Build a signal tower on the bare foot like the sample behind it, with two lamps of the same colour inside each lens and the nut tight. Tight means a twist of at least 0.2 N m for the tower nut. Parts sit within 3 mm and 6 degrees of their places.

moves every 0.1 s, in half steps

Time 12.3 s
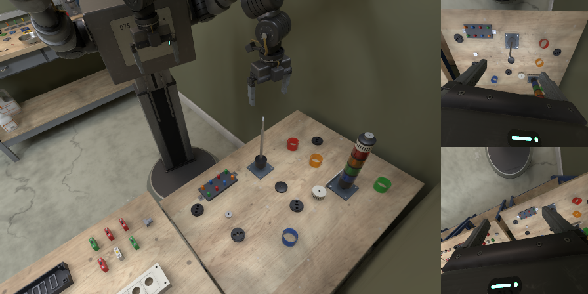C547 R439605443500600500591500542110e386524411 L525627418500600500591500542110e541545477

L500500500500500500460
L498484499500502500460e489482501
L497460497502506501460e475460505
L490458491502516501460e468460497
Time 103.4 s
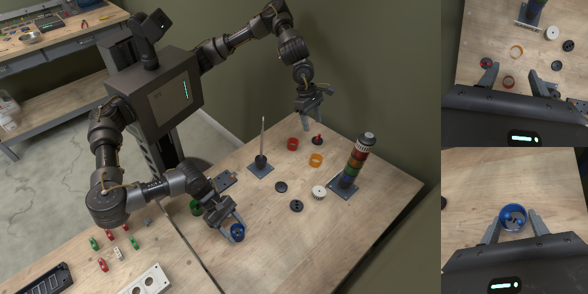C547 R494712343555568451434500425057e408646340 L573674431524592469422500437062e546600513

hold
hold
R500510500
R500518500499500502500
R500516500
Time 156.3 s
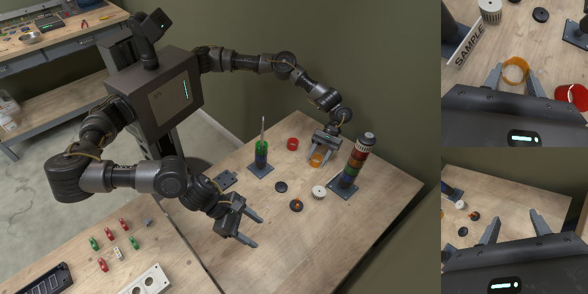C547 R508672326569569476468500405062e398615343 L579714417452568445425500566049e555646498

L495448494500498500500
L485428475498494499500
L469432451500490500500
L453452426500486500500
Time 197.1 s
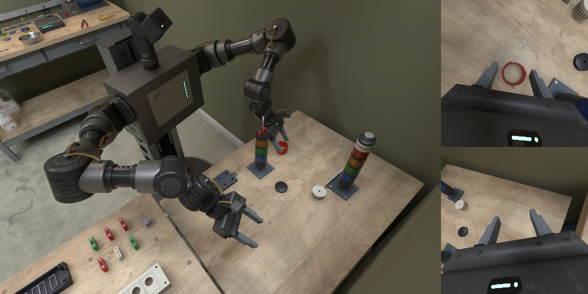C547 R508672326569569476468500405062e398615343 L551710439547584472448500415066e548614496

L498536501
L500520500
hold
hold
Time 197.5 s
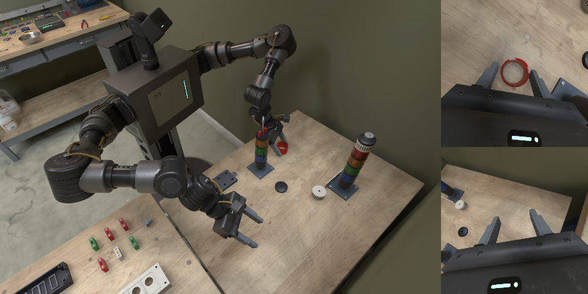C547 R508672326569568476468500405062e398615343 L550715439547584472448500415066e549618494

hold
L499498502500500500481
hold
hold
L500500500
hold
L500500500500500500497
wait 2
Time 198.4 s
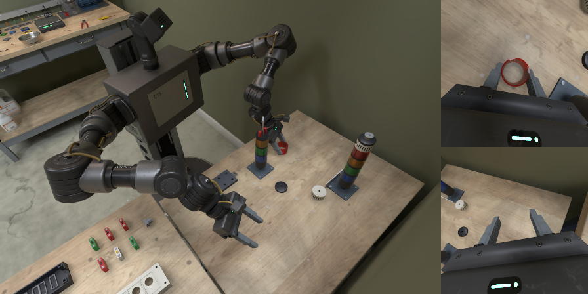C547 R508672326569569476468500405062e398615343 L550714439547584472448500415049e549618494

L500476500
L498448499
L497420497e483436522
L495406496e476428524
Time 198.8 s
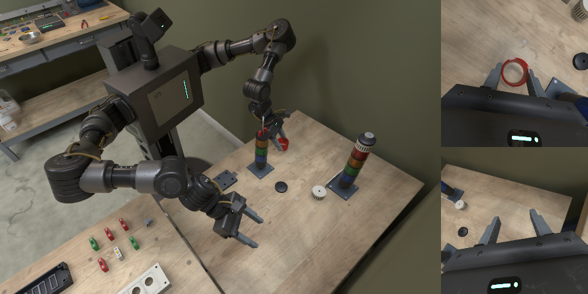C547 R508672326569569476468500405062e398615343 L550706439547584472448500415049e547611497

L492396493e471422527
L488392490e469426528
L487388488e465426527
L486386485e461430526
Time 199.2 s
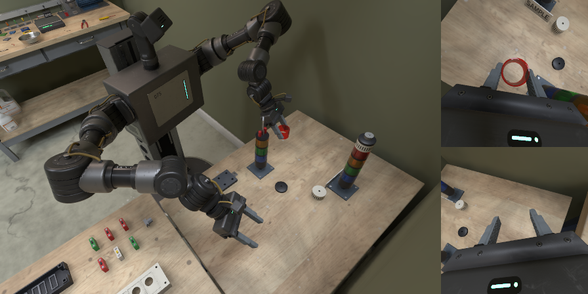C547 R508672326569569476468500405062e398615343 L548685437547584472448500415049e541596502

L486386485e459432525
L485386487e455434526
L485386487e440426526
L485386487e436428525
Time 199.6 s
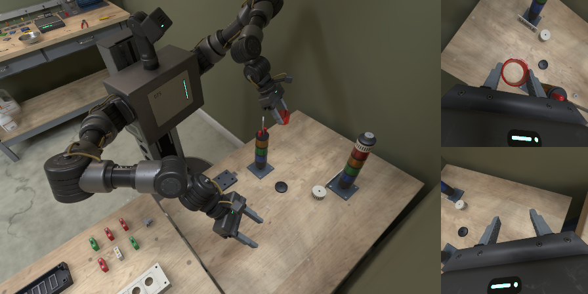C547 R508672326569569476468500405062e398615343 L545662434547584472448500415049e532583507

L484386485e442440520
L480390482e449452512
L466410467e445460488
L448436451
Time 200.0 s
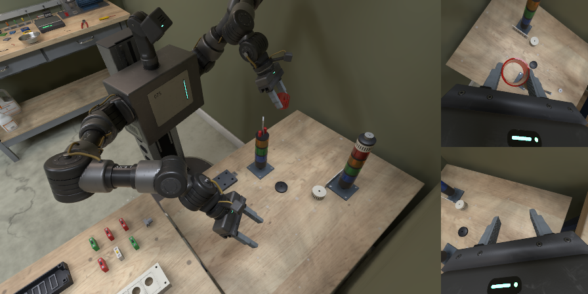C547 R508672326569569476468500405062e398615343 L541641431546584472448500415049e521572509

L431470438
L425492436
L434504447e445488446
L449504460e444484463
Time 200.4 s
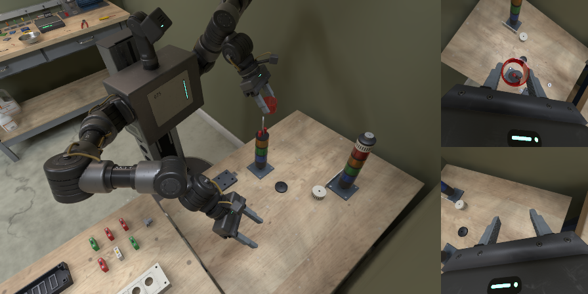C547 R507672326569569476468500405062e398615343 L527638419547584472448501415049e510569497

L471502479e463488483
hold
hold
hold
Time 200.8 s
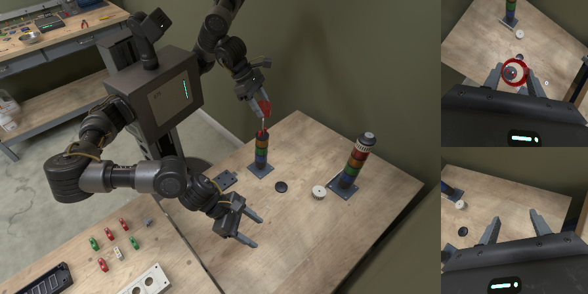C547 R507672326569569476468500405062e398615343 L523638416547584472448500415049e505568495

hold
L498522499
L498544499
L500568500
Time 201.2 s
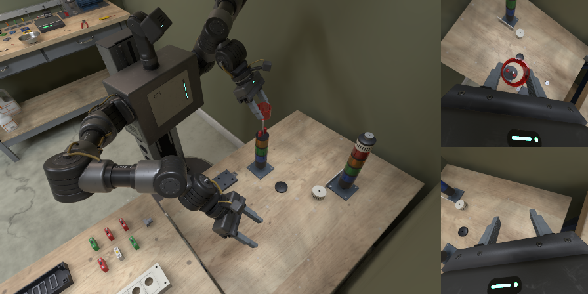C547 R507672326569568476468500405062e398615343 L523642416547584472448500415049e507569493

L500576500
L499574502
L499562502e515520477
L500552500
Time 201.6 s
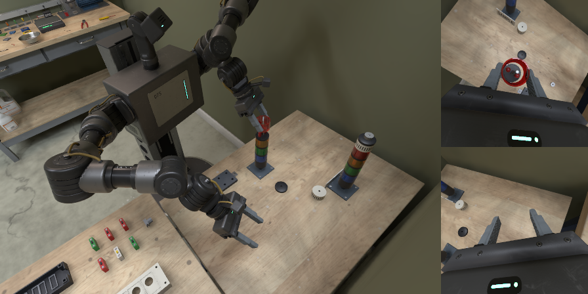C547 R508672326569569476468500405062e398615343 L523656416547584472448500415049e511574488

L500544500
L498534499
L500524500
L499512502
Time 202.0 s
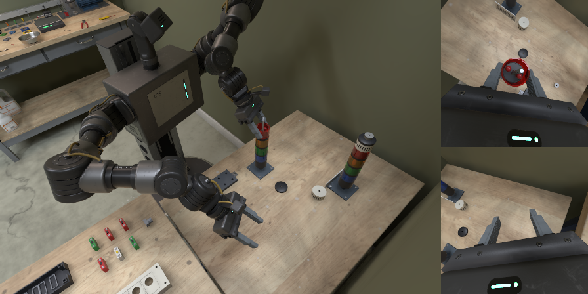C547 R508672326569569476468500405062e398615343 L523663416547584472448500415049e513577485

hold
hold
hold
L500500500500500500513
hold
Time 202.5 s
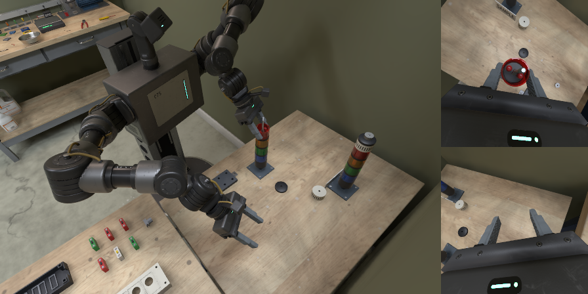C547 R508672326569569476468500405062e398615343 L523664416547584472448500415049e513577485

hold
hold
hold
hold
L480496513
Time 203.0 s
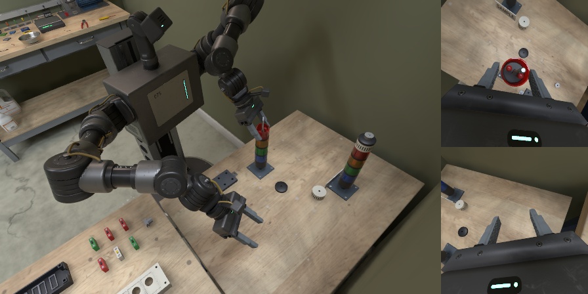C547 R508672326569569476468500405062e398615343 L523664416547584472448500415062e513577485

L457492527
L442486541499500502500
L447480547503500505500
L494470542509500513500e512480551
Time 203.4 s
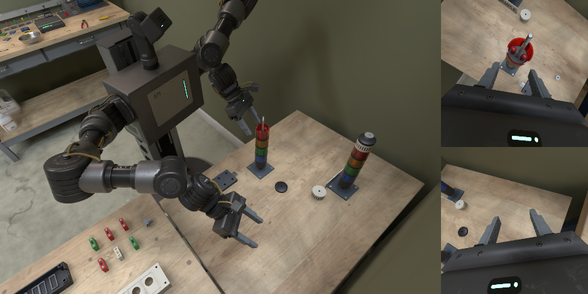C547 R507672326569568476468500405062e398615343 L514662423546584472448500415062e510573488

L544460534513500520500e538492568
L568460524512500522500
L558470517509500517500
L531484509505500510500
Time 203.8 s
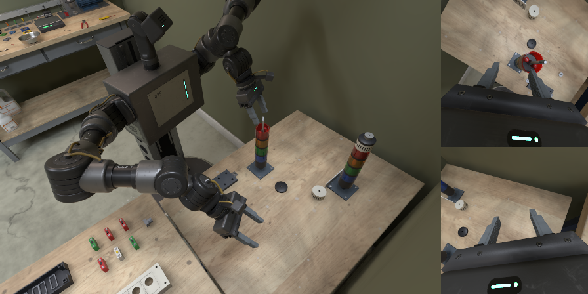C547 R508672326569569476468500405062e398615343 L523655428534591479448500415062e517573499

hold
hold
hold
hold
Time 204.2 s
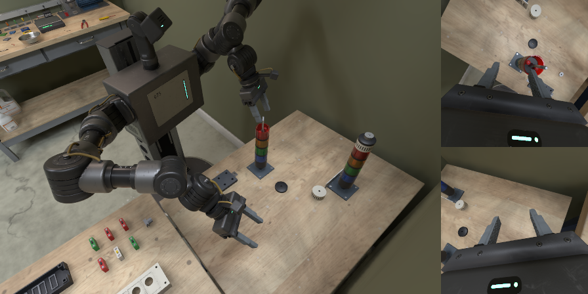C547 R507672326569568476468500405062e398615343 L524654428533592479448499415062e518573500

R500498500 L500498500
R500490500e498490499 L500490500e496490499
R500478500e498478499 L500478500e498478499
R499466502e500466500 L500466500e499466498
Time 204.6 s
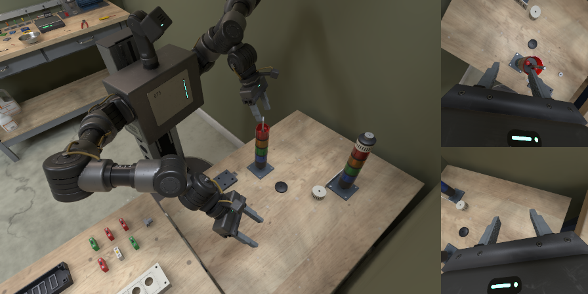C547 R508670326569568476468500405062e398614343 L524652428533592480448500415062e518571501

R499458502e498458499 L500458500e501458498
R500450500e498452499 L500450500e498452499
R500440500e499446502 L500442500e497448503
R500444500e499450502 L499446502e498450501
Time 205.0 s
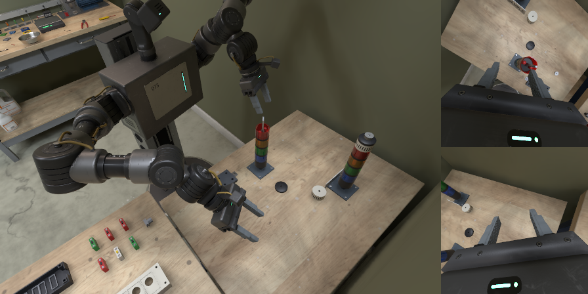C547 R508660326569568476468500405062e398604343 L525642428533592479448500415062e517562501

R499448502e500452500 L499448502e498452501
R500454500e500454500 L500452500e500454500
R500456500e498454499 L500456500e501456498
R500456500e500454500 L500456500e501456498
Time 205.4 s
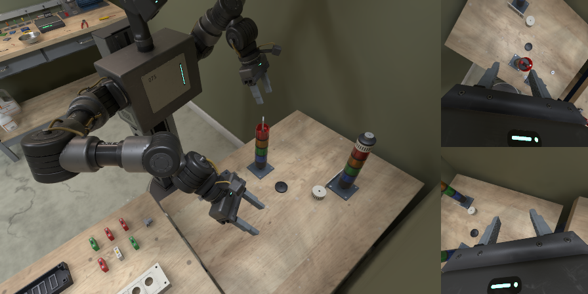C547 R508650326569568476468500405062e398595343 L524632428533592479448500415062e517552501

R500458500e500456500 L500458500e501456498
R500454500e500454500 L500454500e500454500
R500452500e498454499 L500452500e500454500
R499454502e498454499 L500454500e500454500
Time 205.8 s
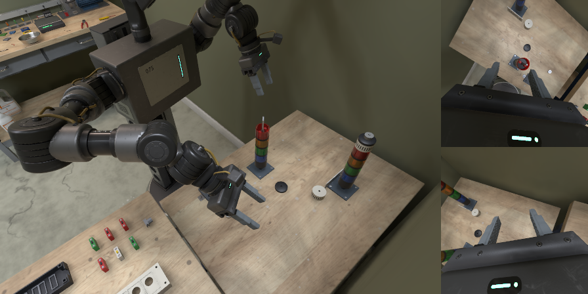C547 R508642326569568476468500405062e398586343 L525623428533592479448500415062e517543501

R500456500e498456499 L499456502e500454500
R500456500e500454500 L499456502e501454498
R500452500e500452500 L500452500e500454500
R499452502e498454499 L500452500e501454498
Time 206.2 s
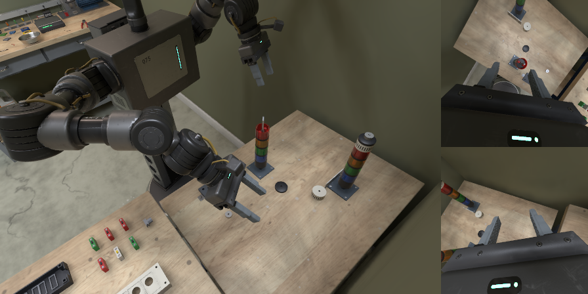C547 R508633326569568476468500405062e398577343 L524614428533592479448500415062e517534501

R499452502e498454499 L500452500e498454499
R500456500e500456500 L500456500e498454499
R500456500e500454500 L500456500e501456498
R500458500e500456500 L499458502e502456499
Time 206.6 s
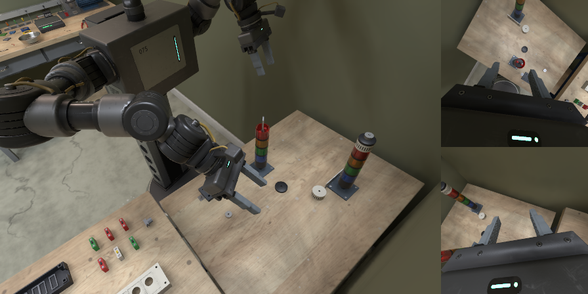C547 R507624326569568476468500405062e398568343 L524605428533592479448500415062e517525501

R500460500e499456498 L500460500e503456497
R500470500e501464498 L500470500e504462495
R500482500e501478498 L500482500e503476497
Re500490500
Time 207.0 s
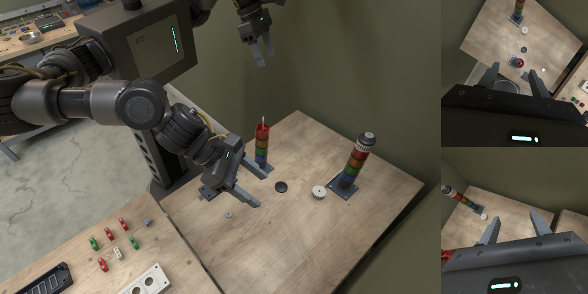C547 R507617326569569476468500405062e398561343 L524599428533592479448500415062e518518500

hold
hold
hold
hold
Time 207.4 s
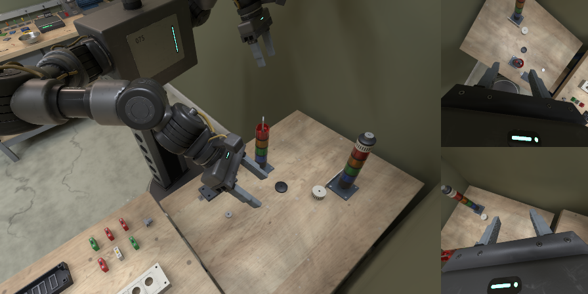C547 R508617326569569476468500405062e398560343 L525599428533592479448500415062e518518500

B500500506
B500500519
R503498503 B500500535
L505500506 B500500550
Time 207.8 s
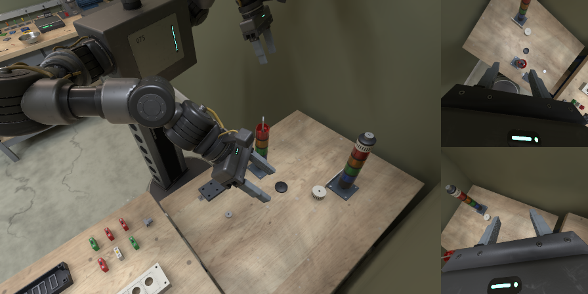C547 R515617330570568480472500404062e405560343 L527599433534592481452500412062e517518505

R507498506 B500500563
R505498506 B500500571
L501498504 B500500573
R499498502 B500500570
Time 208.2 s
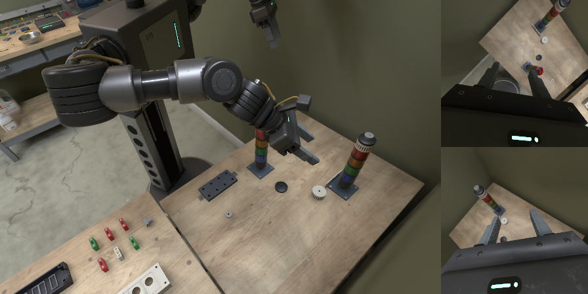C547 R546617355573569494492500400062e435560345 L537599458537592488470499405062e512518527

B500500564
B500500553
B500500540
R497500495 L499500498 B500500524
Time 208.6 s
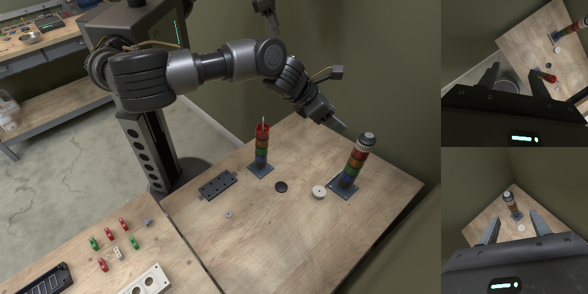C547 R566617379573569505508500400062e458560351 L540599480538592494486499401062e505518543

L497500495
R494500492
L498498493
hold
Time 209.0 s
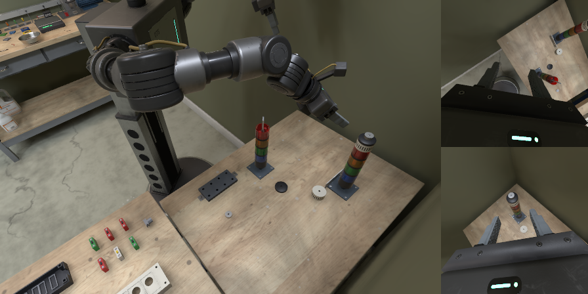C547 R567617380573569507509500400062e460560351 L540599481538592495488500401062e505518544

hold
hold
R504528501500500500504
R504560499
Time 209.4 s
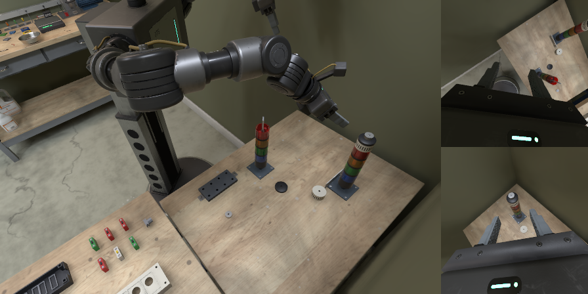C547 R567618381573568507509500400065e460561351 L540599481538592495487499401062e505518544

R507594498500498500500
R509610498
R511622499500498500500
R510620501e521568500
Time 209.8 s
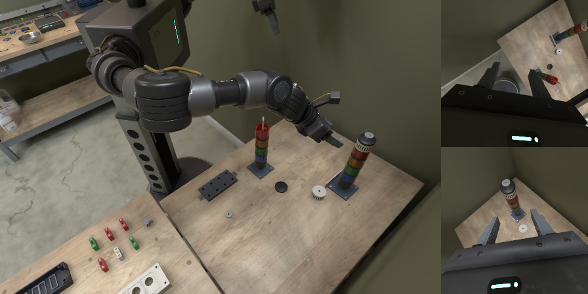C547 R569639380572569507510500401066e464573350 L540599480538592495487500401062e505518544

R510620501500498500500e522570504
R508620500e522568509
R509622498500498500500
R511620499501498498500
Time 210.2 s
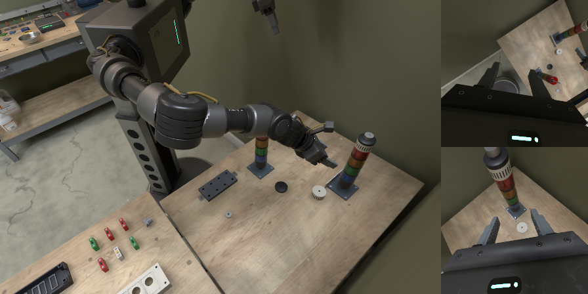C547 R571663380572569508512500401066e469587352 L540599481538592495487499401062e505518544

R511620499
R511618499501498498500
R510618501
R508616500500498500500
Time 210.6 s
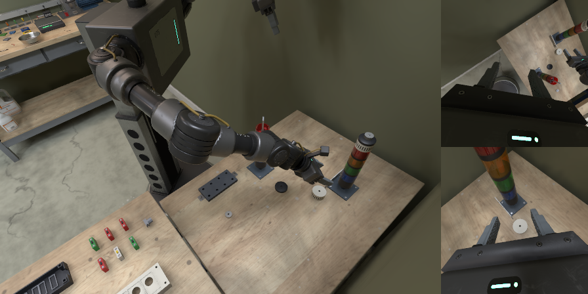C547 R573687380572568510513500401066e473604356 L540599481538592495487499401062e505518544

R508598500e518568537
R506574500
R504538501
R500514500
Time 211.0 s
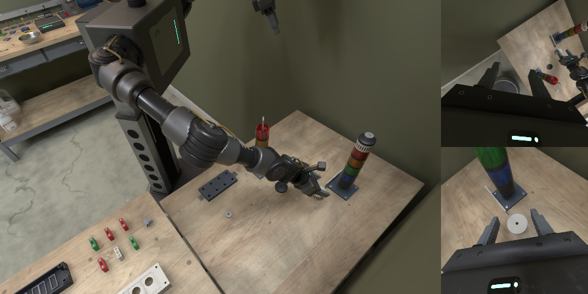C547 R574702380572569510514500401066e476615362 L540599481538592495487499401062e505518544

hold
hold
hold
R500522500
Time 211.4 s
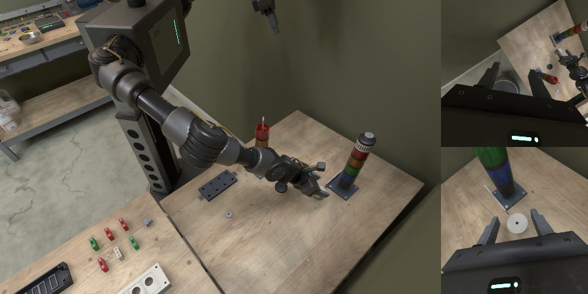C547 R574702380572568510514500401066e476615362 L540599481538592495487500401062e505518544

R500544500498498499500
R498556501
R500548500
R500530500
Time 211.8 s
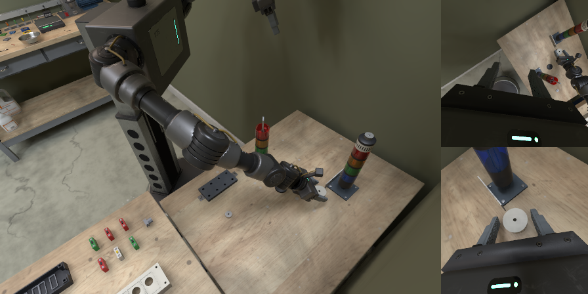C547 R574711380572568510515500401066e476623366 L540599481538592495487500401062e505518544

hold
hold
hold
hold
R500500500500500500478
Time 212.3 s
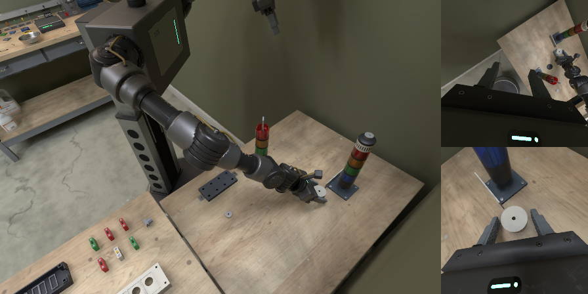C547 R574713380572568510514500401066e476624367 L540599481538592495487499401062e505518544

hold
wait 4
R500498500500500500494
hold
hold
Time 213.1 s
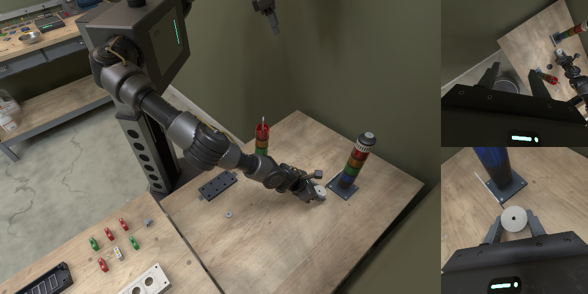C547 R574713380572568510514500401049e476624367 L540599481538592495487499401062e505518544

hold
R498472501
R496444501
R484418499500498500500
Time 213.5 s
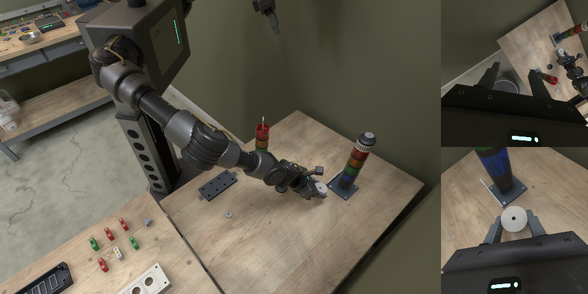C547 R574706380572568510514499401049e476620364 L540599481538592495487500401062e505518544

R466412500500494500500
R444410500500488500500e455418433
R426414503502484501500e443420431
R413418505502482501500e424434427
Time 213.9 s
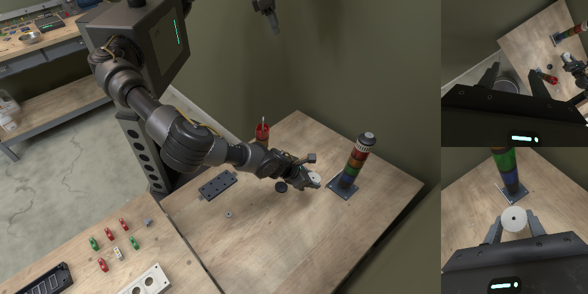C547 R562689380571568516522499402049e468605352 L540599481538592495487499401062e505518544

R409418511502480501500e416452433
R409418517500478500500
R412416522500478500500
R414420531500478500500
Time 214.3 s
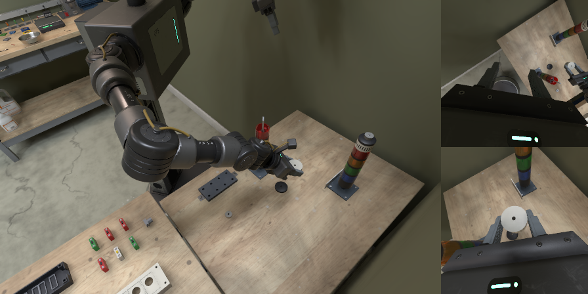C547 R545673384569568525535499406049e451595340 L540599480538592495487500401062e505517543

R416418536502480501500
R419418543499480502500
R419418547499480502500e443454481
R423418554500478500500e451452488
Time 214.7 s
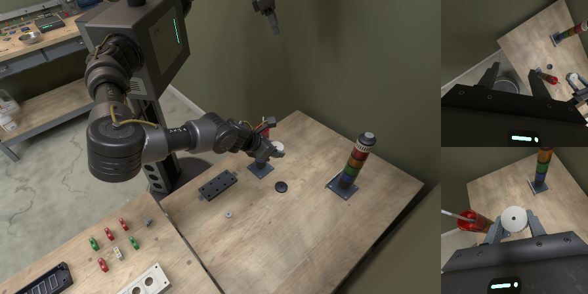C547 R529657392565568534547499412049e438586334 L540599481538592495487500401062e505517544

R426420559502478501500
R431420565501480502500
R436426567499482502500
R447438557500484500500
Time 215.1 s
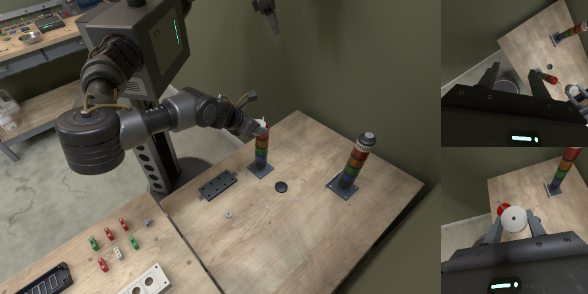C547 R516641404560568542558499419049e431577333 L540599481538592495487500401062e505518544

R460454544500486500500
R478474525
hold
hold
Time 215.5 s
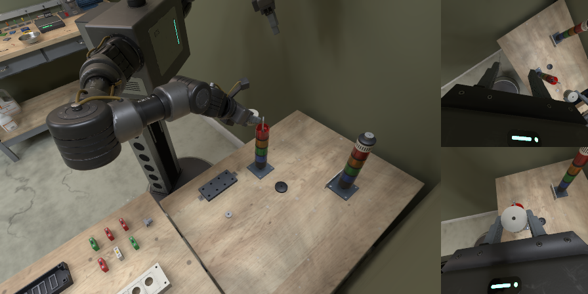C547 R512637409558568545562499421049e430574333 L540599481538592495487499401062e505518544

hold
R500500500
R501500502
R511498512
R527498521
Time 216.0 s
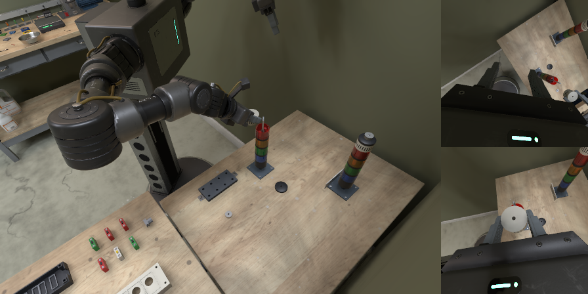C547 R513637409558568545562499421049e431574334 L540599481538592495487500401062e505518544

R541498531e558480523
R547500537
R544502536
R533506529502500501500
